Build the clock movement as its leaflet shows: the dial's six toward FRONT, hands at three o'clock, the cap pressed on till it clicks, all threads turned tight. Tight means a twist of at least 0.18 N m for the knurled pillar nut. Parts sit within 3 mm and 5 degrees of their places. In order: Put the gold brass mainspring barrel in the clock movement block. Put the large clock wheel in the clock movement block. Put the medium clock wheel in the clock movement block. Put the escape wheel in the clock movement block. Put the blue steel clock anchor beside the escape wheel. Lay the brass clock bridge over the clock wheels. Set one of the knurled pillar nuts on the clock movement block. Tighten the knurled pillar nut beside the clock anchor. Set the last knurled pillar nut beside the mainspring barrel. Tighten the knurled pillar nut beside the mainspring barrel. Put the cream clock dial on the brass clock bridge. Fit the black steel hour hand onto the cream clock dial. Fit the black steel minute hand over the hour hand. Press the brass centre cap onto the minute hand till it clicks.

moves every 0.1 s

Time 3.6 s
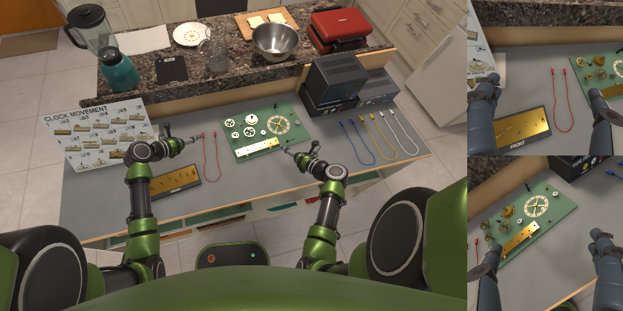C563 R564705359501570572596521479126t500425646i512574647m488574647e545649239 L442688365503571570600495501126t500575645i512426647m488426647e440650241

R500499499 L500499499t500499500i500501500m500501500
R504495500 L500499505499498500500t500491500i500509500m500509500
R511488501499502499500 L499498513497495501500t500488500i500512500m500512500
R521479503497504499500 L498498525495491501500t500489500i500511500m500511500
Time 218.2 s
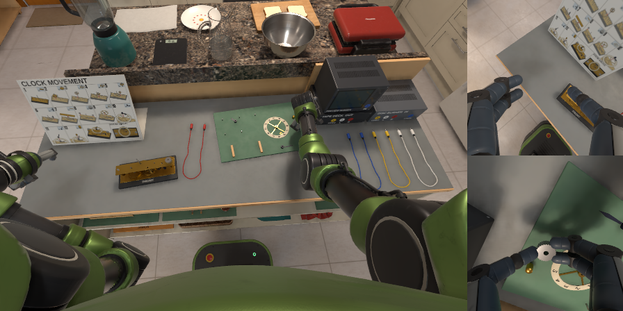C563 R575716398500600500428500431015t500483628i512515630m488515630e555632304 L356642313459584536566500575067t500543645i512459647m488459647e427649248

R493492495506494499500
R482490488510491499500
R471490481514489499500
R459489474516486499500
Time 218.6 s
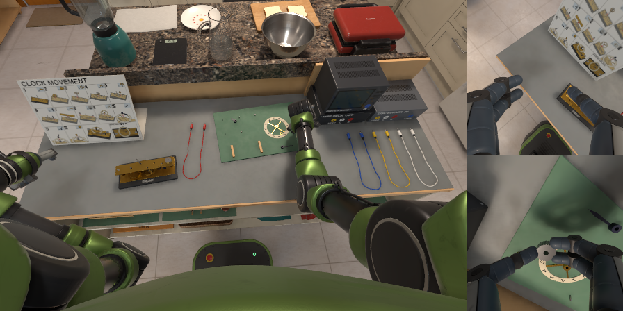C563 R567713394501599513436511424015t500483628i512515630m488515630e552640292 L356642313459584536566500575067t500543645i512459647m488459647e427649248

R451489469517484498500
R446489467517483498500
R444489466517483499500
R445490467516483499500
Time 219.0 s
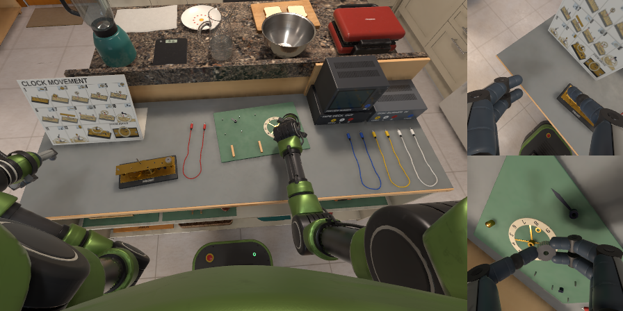C563 R548709384499594533453529416015t500483628i512515630m488515630e549648268 L356642314459584536566500575067t500543645i512459647m488459647e427649249

R447490469515483499500
R454492472512485499500
R461493476510487500500
R470495482508490500500
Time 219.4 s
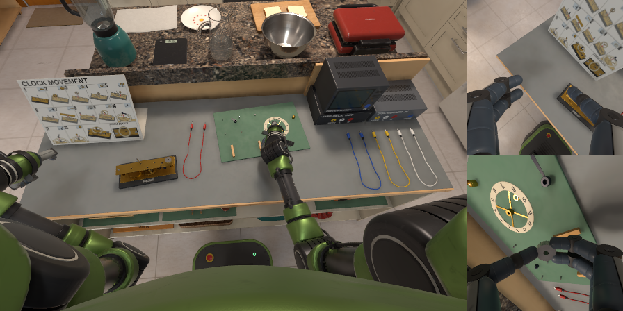C563 R534706376494589545467541415015t500483628i512515630m488515630e549650253 L356642314459584536566500575067t500543645i512459647m488459647e427649249

R478496487506493500500
R488497492
hold
R499499498500499501500
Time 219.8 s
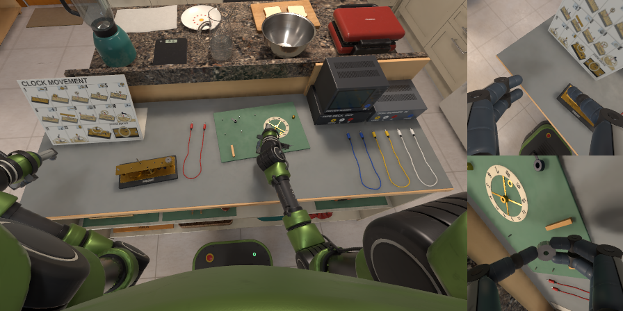C563 R528705373491587549473545415015t500483628i512515630m488515630e550650249 L356642314459584536566500575067t500543645i512459647m488459647e427649249

hold
hold
hold
R501499499
R501494499e500495500 L501494499e500495500
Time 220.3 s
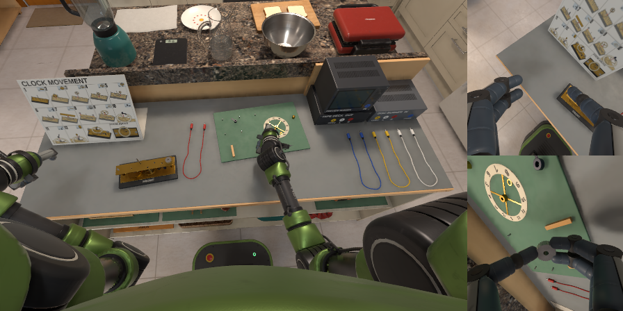C563 R527705373490587549473545415015t500483628i512515630m488515630e550650248 L356642314459584536566500575067t500543645i512459647m488459647e427649249

R501486499e500487500 L501486499e500487500
R501477499e500479500 L501476499e499479501
R501471499e500475500 L501471499e497475501
R501469499e500474500 L501469499e497474502
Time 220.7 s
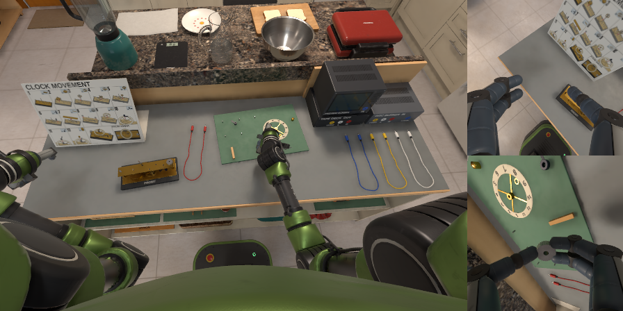C563 R528705373490587549473545415015t500483628i512515630m488515630e550649248 L356641314459584536566500575067t500543645i512459647m488459647e426648249

R501472499e500474500 L501472499e498474501
R501479499e500475501 L501479499e503475499
Re500482502 L501488499e504483498
R500495500
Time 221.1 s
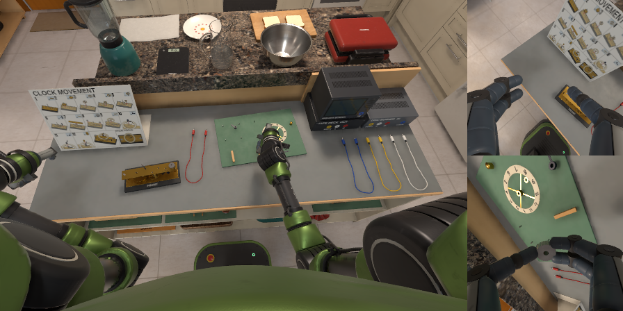C563 R528705373490587549473545415015t500483628i512515630m488515630e550650248 L356642314459584536566500575067t500543645i512459647m488459647e427649249

hold
hold
hold
R501499499
B500504500
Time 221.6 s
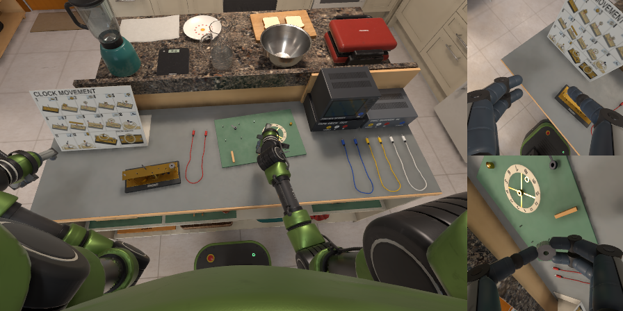C563 R527705373490587549473545415015t500483628i512515630m488515630e550650248 L356642314459584536566500575067t500543645i512459647m488459647e427649249

B500512500
B500521500
R497498499501500499500 B500528500
L494502498 B500536500
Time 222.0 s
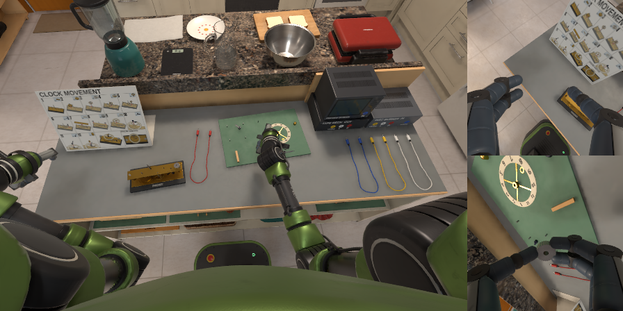C563 R527706373490587549473545415015t500483628i512515630m488515630e548650248 L356642314459584536566500575067t500543645i512459647m488459647e425649249

B500543500
B500549500
B500553500
B500557500
